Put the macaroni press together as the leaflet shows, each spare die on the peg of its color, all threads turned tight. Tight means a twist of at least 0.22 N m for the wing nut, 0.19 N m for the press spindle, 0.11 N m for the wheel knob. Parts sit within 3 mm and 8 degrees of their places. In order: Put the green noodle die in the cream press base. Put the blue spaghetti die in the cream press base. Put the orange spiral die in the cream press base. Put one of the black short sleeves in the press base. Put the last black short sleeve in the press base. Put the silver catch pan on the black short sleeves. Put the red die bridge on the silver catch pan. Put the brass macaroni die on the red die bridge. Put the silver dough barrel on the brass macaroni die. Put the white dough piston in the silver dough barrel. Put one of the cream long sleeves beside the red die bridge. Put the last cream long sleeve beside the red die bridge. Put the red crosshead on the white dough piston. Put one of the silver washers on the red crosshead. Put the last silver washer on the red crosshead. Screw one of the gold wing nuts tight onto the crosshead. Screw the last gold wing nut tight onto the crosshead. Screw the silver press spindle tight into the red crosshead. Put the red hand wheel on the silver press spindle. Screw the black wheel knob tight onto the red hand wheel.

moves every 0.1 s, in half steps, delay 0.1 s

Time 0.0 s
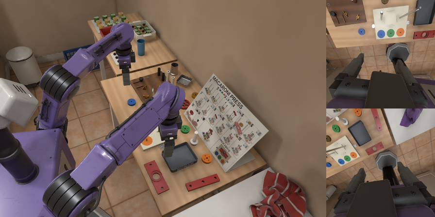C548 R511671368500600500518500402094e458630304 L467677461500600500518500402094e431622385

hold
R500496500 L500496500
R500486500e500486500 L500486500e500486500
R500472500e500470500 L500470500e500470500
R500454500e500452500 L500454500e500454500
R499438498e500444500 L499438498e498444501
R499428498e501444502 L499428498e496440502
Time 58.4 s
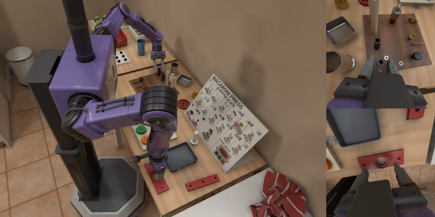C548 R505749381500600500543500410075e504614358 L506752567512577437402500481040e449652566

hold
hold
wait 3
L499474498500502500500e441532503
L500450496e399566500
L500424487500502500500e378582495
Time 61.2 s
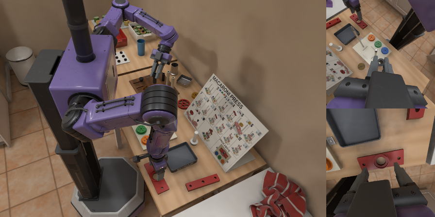C548 R505749381500600500543500410075e504614358 L499695483470577444412500548018e453645565

L492498454496510502500
hold
hold
hold
hold
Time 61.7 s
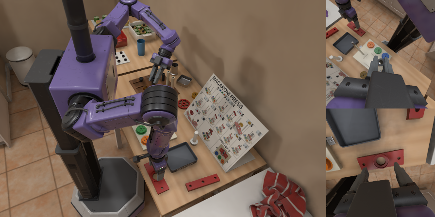C548 R505749381500600500543500410075e504614358 L497692470464577447417500556018e462639562

hold
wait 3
L498502501
L499506503
L499508503
L499512503
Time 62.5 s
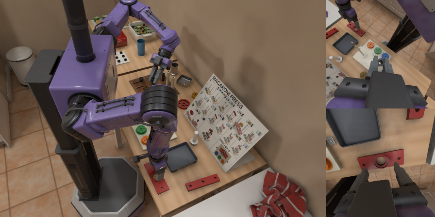C548 R505749381500600500543500410075e504614358 L497692470464576447418500557018e462639562

L501512502
L500514500
L500514500
L500514500
L500514500
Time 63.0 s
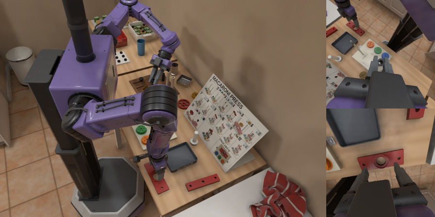C548 R505749381500600500543500410075e504614358 L497695471464576447418500557018e462640562

L500514500
L500514500
L500514500
L500514500
L500514500
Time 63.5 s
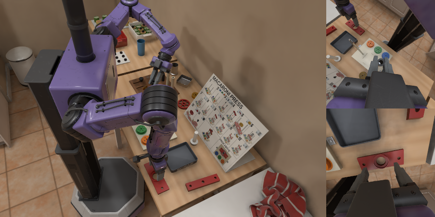C548 R505749381500600500543500410075e504614358 L497697471464576447418500557018e463640562

L500512500
hold
hold
hold
hold
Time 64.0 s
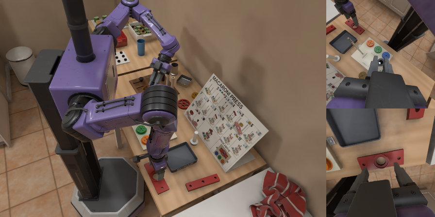C548 R505749381500600500543500410075e504614358 L497699471464576447418500557018e463640562

L500528500
L500556500
L498588501
L500604500
L500612500
L498614501
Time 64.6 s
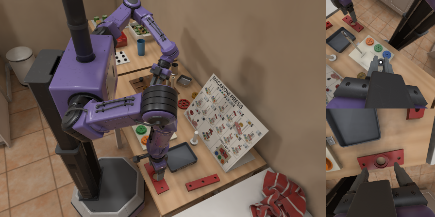C548 R505749381500600500543500410075e504614358 L497708471463576447418500557018e466642561

L498614501
L498614501
L499616503
L499614503e543542478
L499602503e536542479
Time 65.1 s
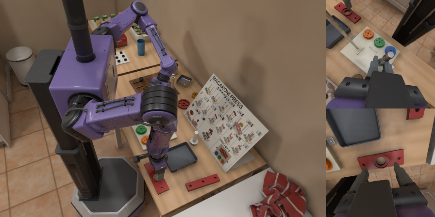C548 R505749381500600500543500410075e504614358 L497730470463576446418500557018e474647558

L498586501e528540481
L498562501
L498542501
hold
L499512503
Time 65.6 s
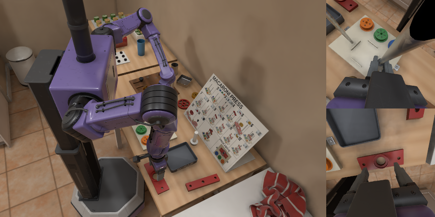C548 R505749381500600500543500410075e504613358 L497747471464576446417500556018e480654555

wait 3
L500500500
hold
hold
R500500500
hold
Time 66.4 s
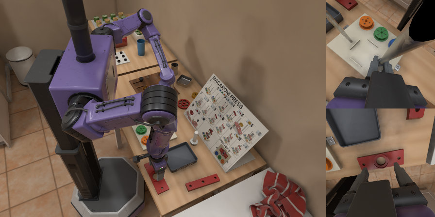C548 R505749381500600500543500410075e504614358 L497749471464576447418500557018e480655554

hold
hold
hold
L500500500500500500514
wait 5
L512474519
